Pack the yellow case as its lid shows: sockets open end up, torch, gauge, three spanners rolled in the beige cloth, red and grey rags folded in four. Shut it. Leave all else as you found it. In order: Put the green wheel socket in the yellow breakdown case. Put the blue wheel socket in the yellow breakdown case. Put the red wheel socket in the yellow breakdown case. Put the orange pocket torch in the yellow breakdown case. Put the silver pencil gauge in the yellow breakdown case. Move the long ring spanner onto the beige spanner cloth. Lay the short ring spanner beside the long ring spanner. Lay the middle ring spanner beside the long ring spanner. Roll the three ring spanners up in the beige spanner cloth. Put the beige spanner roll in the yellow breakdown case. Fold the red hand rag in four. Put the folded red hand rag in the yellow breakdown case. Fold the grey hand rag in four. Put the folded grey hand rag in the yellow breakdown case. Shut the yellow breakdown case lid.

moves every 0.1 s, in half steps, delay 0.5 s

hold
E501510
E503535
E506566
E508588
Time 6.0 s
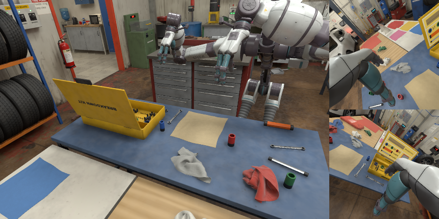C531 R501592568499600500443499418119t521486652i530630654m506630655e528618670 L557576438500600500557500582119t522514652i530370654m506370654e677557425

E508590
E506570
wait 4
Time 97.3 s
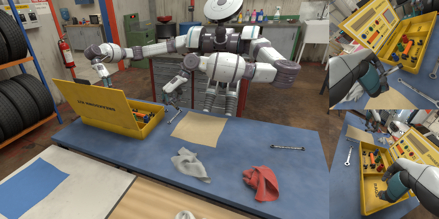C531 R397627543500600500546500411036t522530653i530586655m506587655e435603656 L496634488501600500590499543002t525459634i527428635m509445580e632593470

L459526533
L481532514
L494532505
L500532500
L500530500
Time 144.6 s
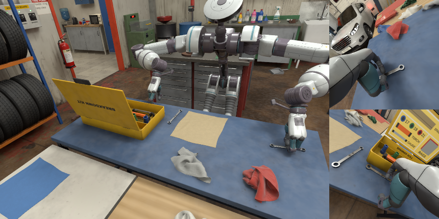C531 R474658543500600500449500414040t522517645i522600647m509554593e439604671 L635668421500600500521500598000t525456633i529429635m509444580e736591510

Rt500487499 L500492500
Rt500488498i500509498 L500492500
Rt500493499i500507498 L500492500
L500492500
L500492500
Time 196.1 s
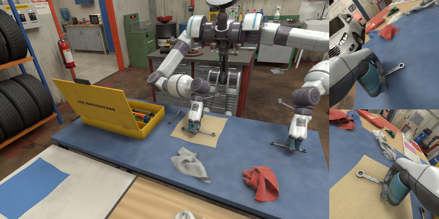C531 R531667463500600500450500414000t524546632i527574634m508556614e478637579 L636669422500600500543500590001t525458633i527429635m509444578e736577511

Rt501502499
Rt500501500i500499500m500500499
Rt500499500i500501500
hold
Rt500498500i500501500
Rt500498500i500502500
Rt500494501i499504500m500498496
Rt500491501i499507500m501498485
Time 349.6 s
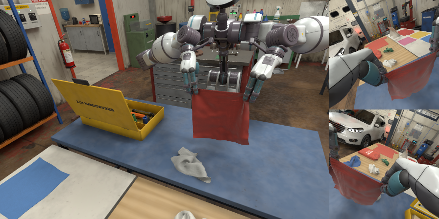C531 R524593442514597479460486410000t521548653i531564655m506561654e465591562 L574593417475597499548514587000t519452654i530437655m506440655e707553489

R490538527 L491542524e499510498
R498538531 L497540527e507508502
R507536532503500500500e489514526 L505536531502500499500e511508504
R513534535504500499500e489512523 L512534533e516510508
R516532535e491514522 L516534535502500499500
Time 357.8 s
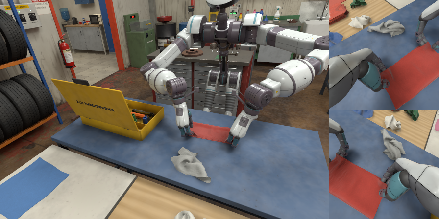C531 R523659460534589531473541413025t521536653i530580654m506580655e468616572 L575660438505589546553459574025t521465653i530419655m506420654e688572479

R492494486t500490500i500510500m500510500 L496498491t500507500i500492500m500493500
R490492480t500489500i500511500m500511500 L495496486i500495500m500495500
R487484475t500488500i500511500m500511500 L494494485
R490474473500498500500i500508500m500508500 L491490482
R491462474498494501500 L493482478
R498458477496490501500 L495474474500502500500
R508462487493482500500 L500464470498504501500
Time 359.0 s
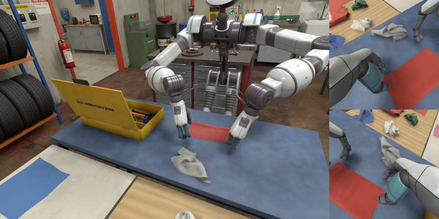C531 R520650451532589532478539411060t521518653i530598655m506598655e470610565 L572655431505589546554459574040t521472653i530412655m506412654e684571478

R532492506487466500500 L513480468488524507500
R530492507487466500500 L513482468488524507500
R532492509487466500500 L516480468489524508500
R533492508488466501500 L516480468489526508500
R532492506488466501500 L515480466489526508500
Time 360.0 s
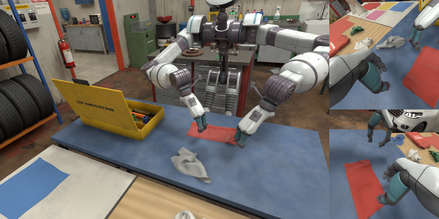C531 R535645454512596524533519408060t521518653i530598655m506598655e471611565 L578641414509596527581477554040t521472653i530412655m506412654e687570479

R530494507488466501500 L515482466488526507500
R530492507487466500500e505498494 L515480466488524507500
R530492507487464500500 L516482468489524506500
R529492509487464500500 L515482469490524507500
R530492507490468500500 L513484470490522507500
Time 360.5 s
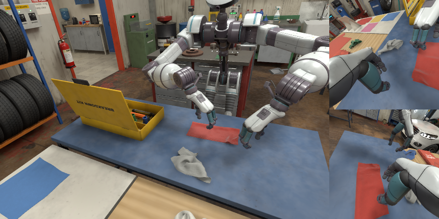C531 R542643455505599516561510421060t521518653i530598655m506598655e473613564 L582637405506599516593488536040t521472653i530412655m506412654e687571479

R528494507490470500500 L511486474492520506500
R521494504493478500500 L508490481492514503500
R511498504496486501500 L504494489496508501500
R504500502497494500500 L502498496498504501500
hold
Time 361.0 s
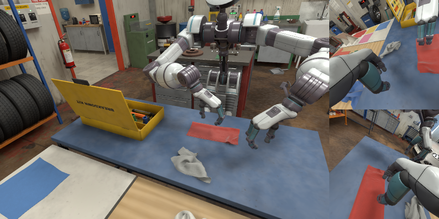C531 R550641457501600505582502443060t521518653i530598655m506598655e475613562 L586632396502600505599497515040t521472653i530412655m506412654e684573478

R500500500
hold
R500502500
R500510500500498500500
R498524501
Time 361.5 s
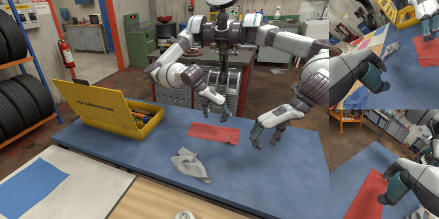C531 R554640458500600500589500455060t521518653i530598655m506598655e476613561 L587630392500600500600500506040t521472653i530412655m506412654e683574478

R497544502499498498500
R497562502499496498500
R497572502500496497500
R496568501500496497500e504528515
R497556502e501520514
R498540501497498500500
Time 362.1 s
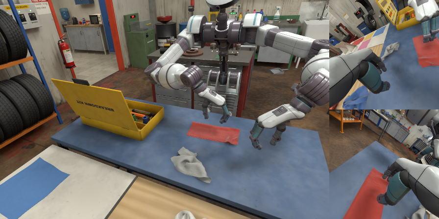C531 R554642458500600500590500456060t521518653i530598655m506598655e477614561 L587630392500600500600500506040t521472653i530412655m506412654e683574478

R498526501
R498522501
R500512500
R500508500
hold
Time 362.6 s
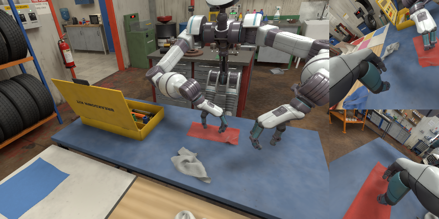C531 R553659458502600500591498459060t521518653i530598655m506598655e478622565 L587630392500600500600500506040t521472653i530412655m506412654e683574478

hold
Rt500505500i500497500m500496500
Rt500506500i500495500m500495500
Rm500495500
Rt500505500i500495500m500495500
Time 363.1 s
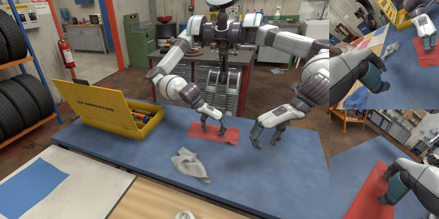C531 R553662458502600499591498459060t521518653i530598655m506598655e478624566 L587630392500600500600500506040t521472653i530412655m506412654e683574478

Ri500495500m500495500
Rt501504500i500495500m500495500
R502504499502500499500t501504500i500495500m500495500
Rt501504500i500495500m500495500
Rt500504500i500495500m500495500
Rt500504500i500495500m500495500
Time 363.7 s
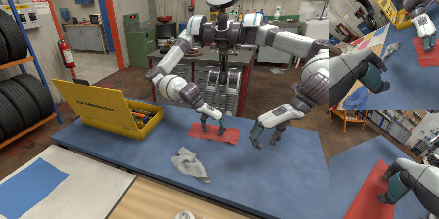C531 R553662458502600499591498459049t521522653i530592655m506592655e478624566 L587630392500600500600500506040t521472653i530412655m506412654e683574478

R500504500500500500500t500505500i500495500m500495500
Rt501505500i500495500m500495500
Rt501505500i500495500m500495500
Rt500505500i500495500m500495500
Rt500505500i500495500m500494500
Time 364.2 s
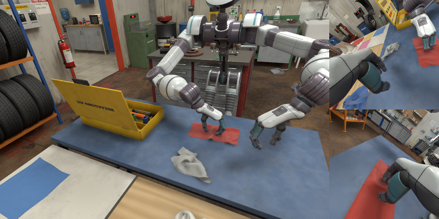C531 R553662458502600500591498459038t521526653i530584655m506584655e479624565 L587630392500600500600500506040t521472653i530412655m506412654e683574478

Rt500506500i500494500m500494500
Rt500506500i500494500m500494500
R503504500500500500500t501506500i500494500m500494500
Rt501506500i500494500m500494500
Rt501506500i500494500m500494500
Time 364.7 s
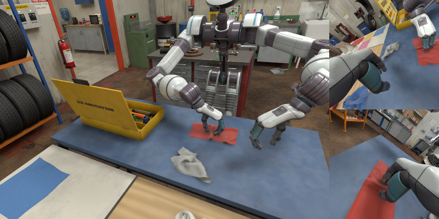C531 R553662458501600500591499459025t521531653i530577655m506576655e478623565 L587630392500600500600500506040t521472653i530412655m506412654e683574478

R500504500t500507500i500493500m500494500
Rt500507499i500493499m500494499
Rt500507500i500494499
Rt500503499i500497499m500498499
Rt501510497i500492497m500496498
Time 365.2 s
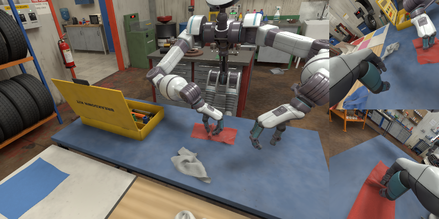C531 R553662458501600499591499459011t521537654i530570655m506568655e479623565 L587630392500600500600500506040t521472653i530412655m506412654e683574478

Rt502518495i499488496m501493497
Rt503523493i499487495m501492496
hold
hold
R500502500
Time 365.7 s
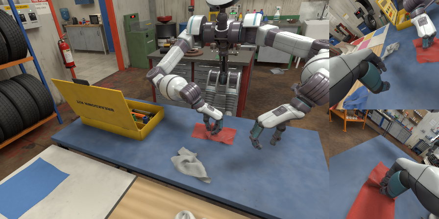C531 R553662458501600499591499459001t521542654i530563655m506563655e478623565 L587630392500600500600500506040t521472653i530412655m506412654e683574478

R500498500
R500490500
R499482498
R499474498
R498470501
R498462501
R498454501
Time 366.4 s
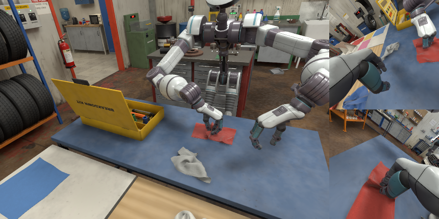C531 R553662458501600500591499459000t521542654i530562655m506562655e478623565 L587630392500600500600500506040t521472653i530412655m506412654e683574478

R498448501
R498446501501500502500
R496446501e490468487
R497444500e492466489
R497444500
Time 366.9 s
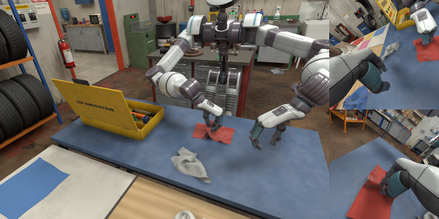C531 R552654458501600500591499459000t521542654i530562655m506562655e477620564 L587630392500600500600500506040t521472653i530412655m506412654e683574478

R498444501
R498446501
R498446501
R498448501
R498452501
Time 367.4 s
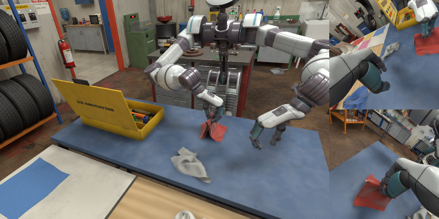C531 R552640459501600500591499459000t521542654i530562655m506562655e475612561 L587630392500600500600500506040t521472653i530412655m506412654e683574478

R498466501
R499478498
R499490498
hold
hold
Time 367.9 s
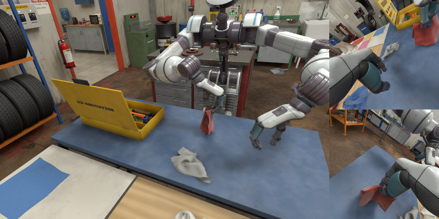C531 R551628459501600500591499459000t521542654i530562655m506562655e474608559 L587630392500600500600500506040t521472653i530412655m506412654e683574478

hold
hold
hold
hold
hold
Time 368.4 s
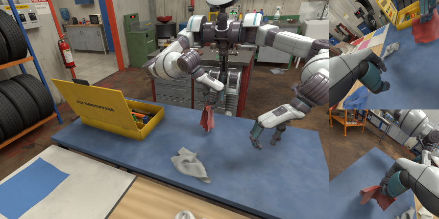C531 R551622459501600500591499459000t521542654i530562655m506562655e474605558 L587630392500600500600500506040t521472653i530412655m506412654e683574478

hold
hold
hold
hold
hold
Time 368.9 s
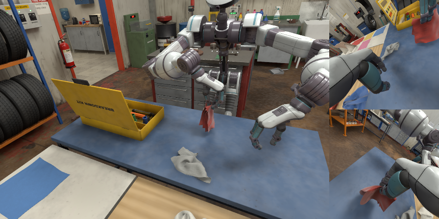C531 R551622459501600500591499459000t521542654i530562655m506562655e474605558 L587630392500600500600500506040t521472653i530412655m506412654e683574478

hold
hold
hold
hold
hold
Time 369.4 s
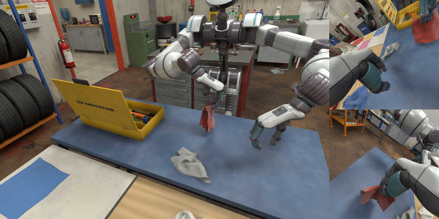C531 R551622459501600500591499459000t521542654i530562655m506562655e474605558 L587630392500600500600500506040t521472653i530412655m506412654e683574478

hold
hold
hold
hold
hold
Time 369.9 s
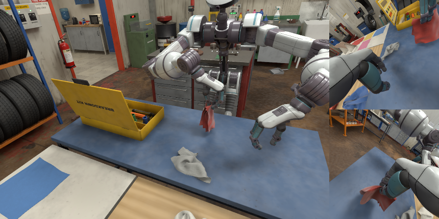C531 R551622459501600500591499459000t521542654i530562655m506562655e474605558 L587630392500600500600500506040t521472653i530412655m506412654e683574478

R491494504501502502500
R481488512501504502500
R464476519500508500500
R450468527500512500500e459484535
R441460531500514500500e453480540
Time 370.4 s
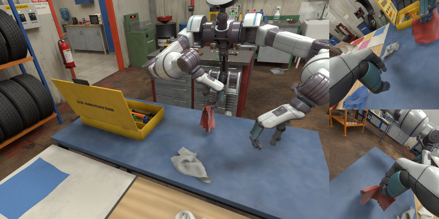C531 R551622459501600500591499459000t521542654i530562655m506562655e474605558 L587630392500600500600500506040t521472653i530412655m506412654e683574478

R438458534500516500500e453480545 L500498500
R436462535500516500500e457484547
R435462533500518500500e459482548
R433474534503518500500e460486550
R429480535504520502500
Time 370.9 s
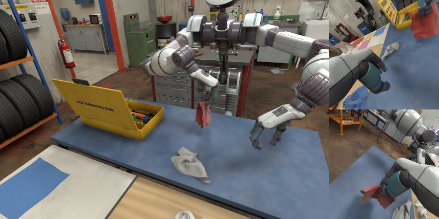C531 R543617463500600500588500453000t521542654i530562655m506562655e469603563 L587630392500600500600500506040t521472653i530412655m506412654e683574478

R427484536504522502500
R427486536502524503500
R427488536502522503500
R427488536502522503500t503522493
R427488536503524500500
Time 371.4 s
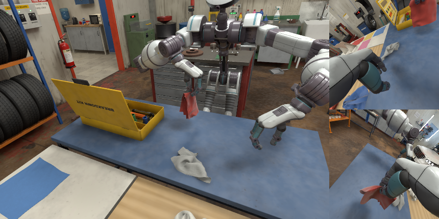C531 R527608472500600500580500440000t521542654i530562655m506562655e458599575 L587630392500600500600500506040t521472653i530412655m506412654e683574478

R427488536504524502500e468482561
R427490536504522502500e470480560
R426490535502522503500
R426494535502524503500
R426494535504524502500
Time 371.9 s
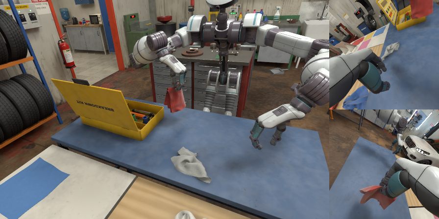C531 R508605482498600502566503425000t520542654i530562655m506562655e449596590 L587630392500600500600500506040t521472653i530412655m506412654e683574478

R426500535506524501500
R425500533506524501500
R425500533504524502500
R425500533504524502500
R425500536504524502500e487482557
